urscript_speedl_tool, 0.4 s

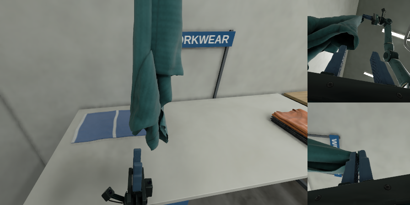R -11 -307 344, -17 18 97, -29 -95 13, 4. L -43 308 231, 7 -97 25, 14 -24 -96, 46. Base. Head -8 30. Camera 1453, 0 50 87, 100 0 0

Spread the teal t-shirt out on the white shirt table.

speedl(in_tool([0.000, 0.000, 0.000, 0.00, 0.00, 0.00]), a=5) # right
rq_move(246) # right
speedl(in_tool([-0.046, -0.016, 0.080, -0.09, 0.24, 0.01]), a=5) # left
rq_move(162) # left
set_base([0.000, 0.000, 0.000])
set_head([0.00, 0.00])
